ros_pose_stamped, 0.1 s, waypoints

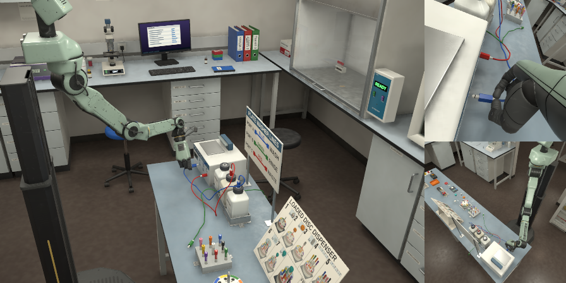R 632 190 43, 24 7 -97, -23 -96 -13, 0, tips 21 46 129, 26 65 131, 8 54 76, -13 52 67. Base. Camera 175 -1668 1208, 27 85 -46, 95 -30 1
pose: {position: {x: 0.6320, y: 0.1903, z: 0.0434}, orientation: {x: -0.984, y: 0.124, z: -0.114, w: 0.052}}
gripper: {position: 0.0000}
thumb: {thumb_x: 0.0207, thumb_y: 0.0459, thumb_z: 0.1285}
index: {index_x: 0.0256, index_y: 0.0650, index_z: 0.1309}
middle: {middle_x: 0.0082, middle_y: 0.0539, middle_z: 0.0757}
ring: {ring_x: -0.0134, ring_y: 0.0521, ring_z: 0.0668}
base: {forward: 0.0000, left: 0.0000, turn_left: 0.000}

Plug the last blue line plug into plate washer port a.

pose: {position: {x: 0.6396, y: 0.1903, z: 0.0440}, orientation: {x: -0.984, y: 0.128, z: -0.110, w: 0.052}}
thumb: {thumb_x: 0.0233, thumb_y: 0.0528, thumb_z: 0.1254}
index: {index_x: 0.0259, index_y: 0.0587, index_z: 0.1273}
middle: {middle_x: 0.0082, middle_y: 0.0544, middle_z: 0.0761}
ring: {ring_x: -0.0135, ring_y: 0.0521, ring_z: 0.0668}
base: {forward: -0.0002, left: 0.0000, turn_left: 0.000}
